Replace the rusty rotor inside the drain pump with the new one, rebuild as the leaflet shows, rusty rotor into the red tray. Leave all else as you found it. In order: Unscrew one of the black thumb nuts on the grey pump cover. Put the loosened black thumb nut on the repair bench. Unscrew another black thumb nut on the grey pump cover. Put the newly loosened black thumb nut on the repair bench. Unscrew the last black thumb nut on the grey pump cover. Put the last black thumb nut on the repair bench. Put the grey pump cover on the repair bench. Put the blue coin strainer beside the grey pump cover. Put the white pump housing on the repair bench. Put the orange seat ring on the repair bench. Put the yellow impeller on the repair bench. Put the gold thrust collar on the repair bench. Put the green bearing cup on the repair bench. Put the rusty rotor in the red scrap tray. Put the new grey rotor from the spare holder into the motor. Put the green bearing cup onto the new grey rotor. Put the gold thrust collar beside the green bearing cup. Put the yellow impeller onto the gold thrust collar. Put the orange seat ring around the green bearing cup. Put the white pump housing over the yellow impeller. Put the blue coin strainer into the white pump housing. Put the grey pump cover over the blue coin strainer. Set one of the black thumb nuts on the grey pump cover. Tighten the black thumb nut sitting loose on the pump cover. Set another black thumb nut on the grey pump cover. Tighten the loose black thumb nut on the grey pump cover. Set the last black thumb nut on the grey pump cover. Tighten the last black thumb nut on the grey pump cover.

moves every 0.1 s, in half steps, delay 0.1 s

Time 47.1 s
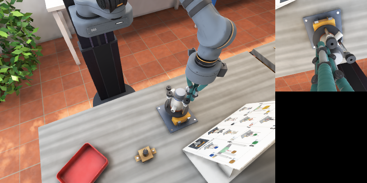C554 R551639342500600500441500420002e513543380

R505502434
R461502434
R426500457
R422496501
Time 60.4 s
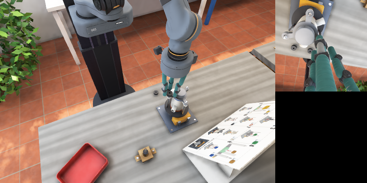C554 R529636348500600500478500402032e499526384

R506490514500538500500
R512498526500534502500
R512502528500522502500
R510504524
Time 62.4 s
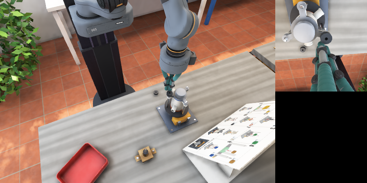C554 R526640355500600500456500410002e500525387

R478500462
R494500454
R506500452
R512502458
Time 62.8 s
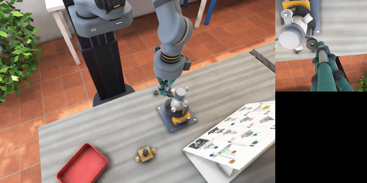C554 R523640347499600501455500411002e497527382

R522500466
R536500478
R544500498
R538500512
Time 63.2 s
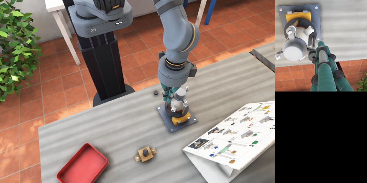C554 R528640341500600500456500410002e500530379

R514500502
R486498484
R454498490
R436500519
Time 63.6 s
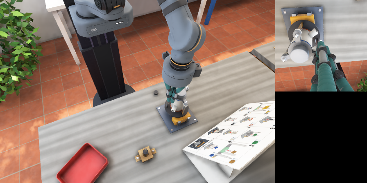C554 R526640340500600500455500410002e498530378

R452500558
R487498586
R531500574
R558500543
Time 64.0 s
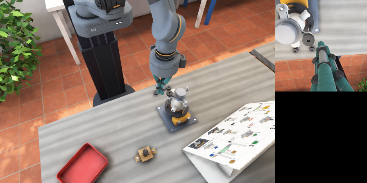C554 R522640354501600499455499411002e497523387

R554502506
R532502480
R500500486
R474500500
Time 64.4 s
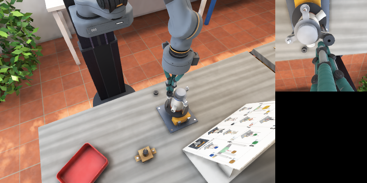C554 R530640354500600501456500410002e502526387

R462500494
R464498478
R478500462
R494500452
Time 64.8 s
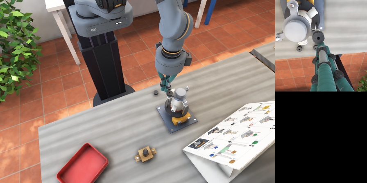C554 R523640352499600501455501411002e498525384

R506500452
R512502460
R522500466
R536500476
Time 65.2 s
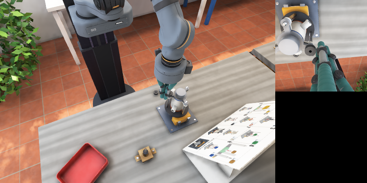C554 R524640343499600500455500410002e498529379

R544500496
R540500512
R514500502
R484500484
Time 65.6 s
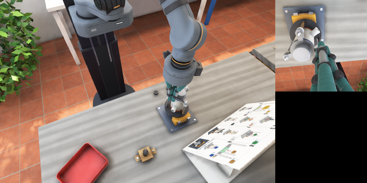C554 R531640342499600500456499410002e501531379

R452500490
R436500517
R454498558
R487498586
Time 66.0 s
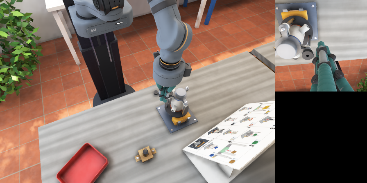C554 R520640348501600499455500411002e495525381

R531500574
R558500543
R554502506
R532502480
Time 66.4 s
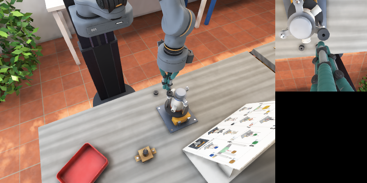C554 R529640356499600500455499411002e501525388

R500500486
R474500500
R462500494
R462498478
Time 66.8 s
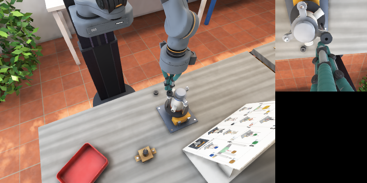C554 R526640355500600500456500410002e499524386

R478500462
R494500454
R506500452
R512502458
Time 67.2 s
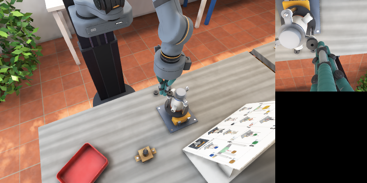C554 R523640347499600501455501411002e497527381

R522500466
R536500478
R544500496
R540502514
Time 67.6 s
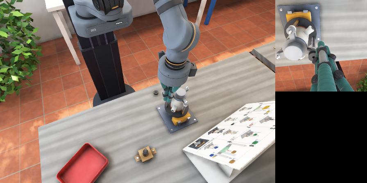C554 R528640341500600500455500411002e499530379

R524500518
hold
hold
hold
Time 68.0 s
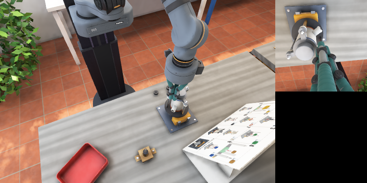C554 R532640343500600500455500410002e501530380

R488500486
R474500474
R450500488
R436498519
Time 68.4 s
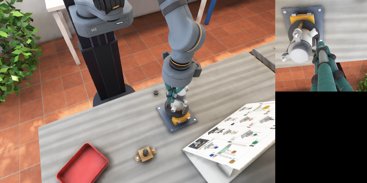C554 R526640340500600500455500411002e498530378

R455498558e482462538
R489498584e504468554
R531500574e526486548
R558502545
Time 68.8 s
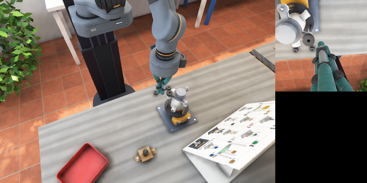C554 R523639355501600499455499411002e497523387

R554502506
R532500480
R500500484
R474500500
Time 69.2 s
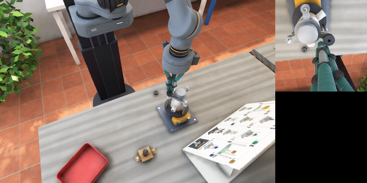C554 R529640355500600500456500410002e502526387

R462500494
R462500478
R478500462
R494500454
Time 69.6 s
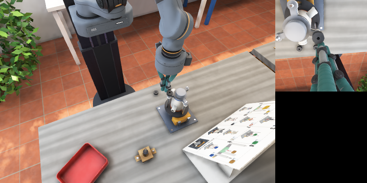C554 R523639350500600500455500411002e498525385

R508500454
R512502460
R522500464
R536500476
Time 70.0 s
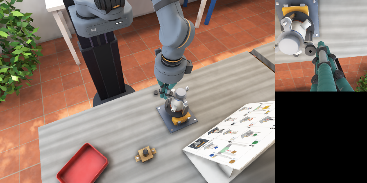C554 R524639343500600500455500411002e498529380

R542502498
R538500512
R516500502
R486500484
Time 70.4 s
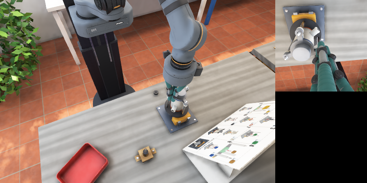C554 R531640342499600500455500410002e501531379

R454498490
R434500519
R452498558
R487498584
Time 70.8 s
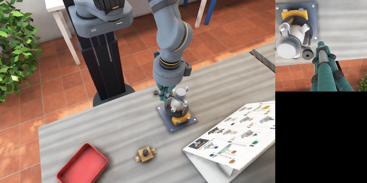C554 R520639345501600500455500411002e495525382

R531500574
R560502545
R554502506
R532500480
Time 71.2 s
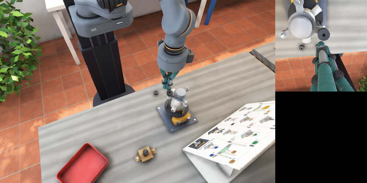C554 R529639356499600500455499411002e501525388

R500500486
R474500500
R462500494
R462500478
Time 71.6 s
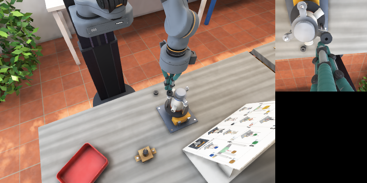C554 R526639355500600500456500410002e499524387

R476500462
R494500454
R506500452
R510502460
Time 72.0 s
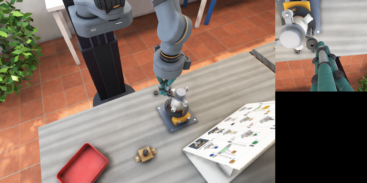C554 R523639347499600501455500411002e497526382

R522502466
R534502478
R540500498
R538500514
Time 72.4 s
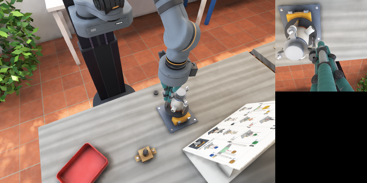C554 R530639342500600500455500410002e500530379

R524500514
R508498502
R500488494
R498480498500502500500
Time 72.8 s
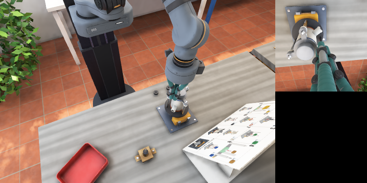C554 R532638342500600500455500411002e501531380

R498478506500514500500
R494482514500526500518
R486490524500532500500
R482498532500534500500
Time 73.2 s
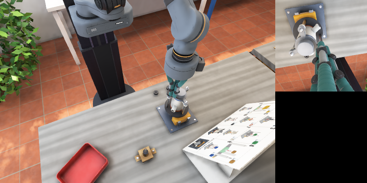C554 R530635345500600500441500419008e500527383

R488500522500534500500
R496502508500530500517
R500504500502518500500
hold
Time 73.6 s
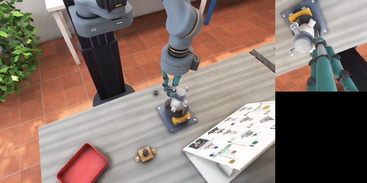C554 R529635348501600500425500434032e499525385

hold
hold
R500510502
R500518500
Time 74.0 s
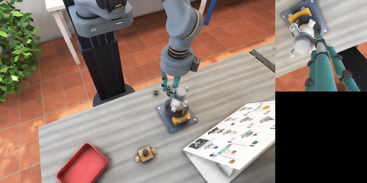C554 R529636348500600500425500434032e499526385

R500518500
R500512500
R500506500
hold
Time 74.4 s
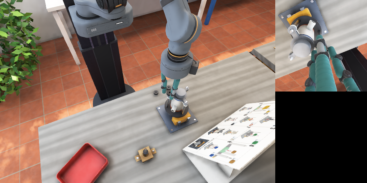C554 R529639348500600500425500434032e500527384

hold
R500500500500500500482
hold
hold
hold
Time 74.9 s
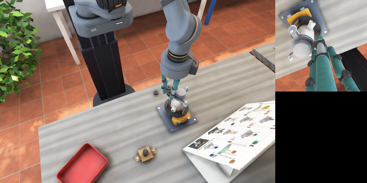C554 R529639348500600500425500434025e500527384

hold
hold
hold
hold
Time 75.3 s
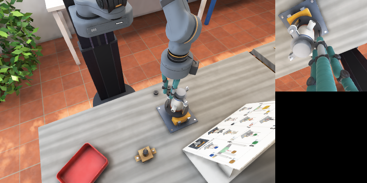C554 R529639348500600500425500434024e500527384

R500500500500494500500
R500500500500458500500
R500500500500420500500
R500500500500404500500
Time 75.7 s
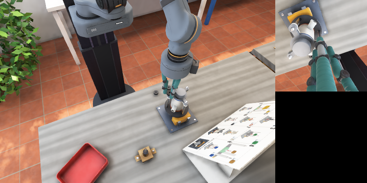C554 R529639348500600500442500418024e500527383

R500500500500408500500
R500498500500442500500
R500494500
hold
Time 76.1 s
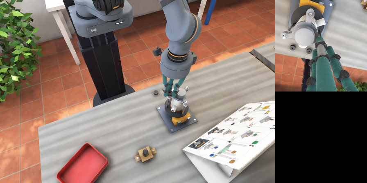C554 R529638348500600500492500400024e499526383

hold
hold
R498472502
R490446508e486472528
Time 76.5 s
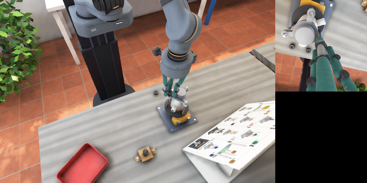C554 R529636348501600500492500400024e498525384

R464452530e474460540
R438474553e460456544
R427496561
R427518561
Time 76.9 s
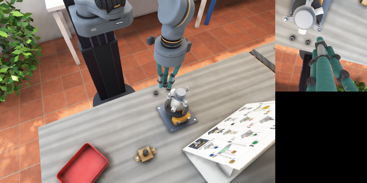C554 R520629356501600499492499400024e490516393

R436546553
R448568544
R462584532
R472592524
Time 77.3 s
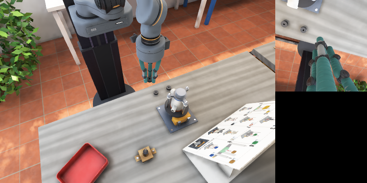C554 R505643367500600500492500400024e489517391

R482594516
R488594512500498500500
R492596508
R494594504
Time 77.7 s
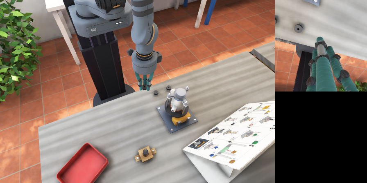C554 R502662370500600501493500400024e498532376

R496582502
R500562500
R500536500
R500516500
